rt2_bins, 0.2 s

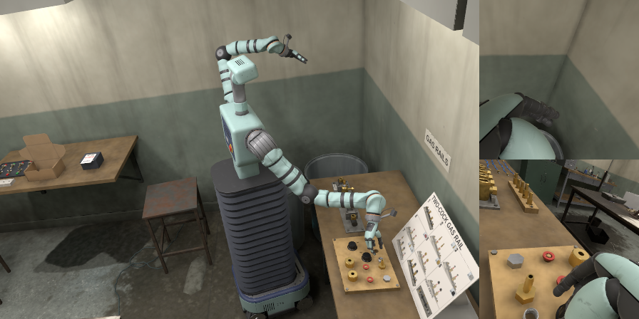R 351 -655 52, 18 -39 -91, -91 -42 0, 20, tips 13 17 105, 13 62 105, 5 37 62. L 427 236 597, 65 -54 -53, -41 -84 36, 81, tips 13 10 103, 18 -89 104, 3 -89 105. Base. Camera -292 -1665 1287, 12 84 -53, 96 -24 -16

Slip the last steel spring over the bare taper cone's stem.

0 128 126 124 129 128 125 191 128 128 128 128 128 128 128 128 128 128 128 128 128 128 128 0 128 128 128 128 128 128 128 128 128 128 128 128
